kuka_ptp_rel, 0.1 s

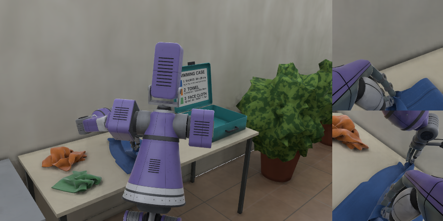R joints 95 -2 -91 116 35 -84 67, 310 206 117, 1 1 -100, 66 75 1, 0, tips 17 44 122, 22 58 125, 5 60 125, -12 55 122. L joints 72 63 -52 88 39 -59 85, 603 427 88, 25 -20 -95, -65 -76 -1, 0, tips 17 -45 122, 25 -57 126, 4 -54 124, -12 -50 122. Torso joints 427. Base. Camera -1209 -222 922, 93 15 -33, 17 -98 3

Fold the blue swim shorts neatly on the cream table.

R: PTP_REL {A1 -0.85, A2 -0.52, A3 -0.95, A4 -0.61, A5 -1.16, A6 0.29, A7 0.37}
R: GRIP(0.1)
L: PTP_REL {A1 -0.94, A2 0.37, A3 0.20, A4 -0.14, A5 0.09, A6 1.54, A7 0.60}
